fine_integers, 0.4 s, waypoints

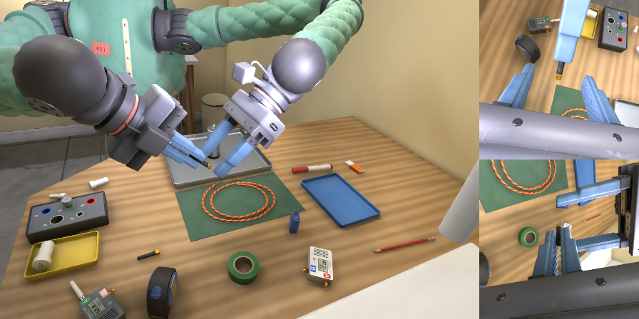R 805 376 234, -32 64 -70, -31 62 72, 7. L 788 409 222, 31 -63 -71, -90 -43 -1, 60. Camera 1177 432 486, -83 4 -56, 1 100 7
80541,37637,23427,6285,-26643,-11297,655,78849,40878,22233,21855,-13874,9109,6039

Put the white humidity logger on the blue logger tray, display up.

80509,37708,23433,6291,-26658,-11307,636,78120,46666,20808,20232,-18741,8790,6643
